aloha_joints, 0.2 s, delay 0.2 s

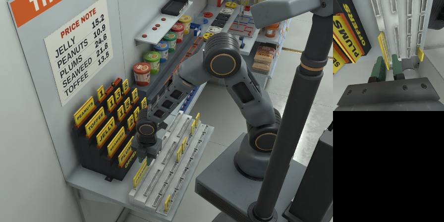R joints -38 25 122 -3 29 -68, 373 237 957, 7 2 -100, -94 -32 -7, 20. Torso joints 575. Base. Camera -229 786 1897, 51 -56 -66, -74 -67 0
[-0.659, 0.438, 2.126, -0.050, 0.509, -1.195, 0.21, 0.575, 0.000, 0.000, 0.000]

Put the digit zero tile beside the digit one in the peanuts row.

[-0.843, 0.488, 2.257, -0.018, 0.385, -1.037, 0.21, 0.575, 0.000, 0.000, 0.000]
